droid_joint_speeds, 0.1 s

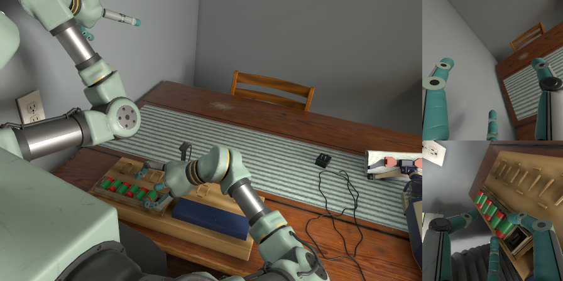R joints 54 21 -60 99 -111 75 -60, 442 99 96, -15 80 -59, 11 -58 -81, 59, tips 0 -39 146, 30 22 145, -29 22 145. L joints 77 -11 25 120 35 -148 111, 586 333 473, 93 20 -31, 18 -98 -10, 142, tips 0 82 147, 71 -41 147, -71 -41 147. Torso joints 294. Camera -61 -308 675, 76 36 -55, 48 -87 9

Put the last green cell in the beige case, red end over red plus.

[0.24, 0.07, -0.04, 0.00, 0.00, 0.18, 0.04, 0.63, 0.000, 0.000, 0.000, 0.000, 0.000, 0.000, 0.000, 0.000, 0.000, 0.00, 0.00, 0.00, 0.00, 0.00, 0.00, 0.00, 0.00, 0.000, 0.000, 0.000, 0.000, 0.000, 0.000, 0.000, 0.000, 0.000, 0.000]
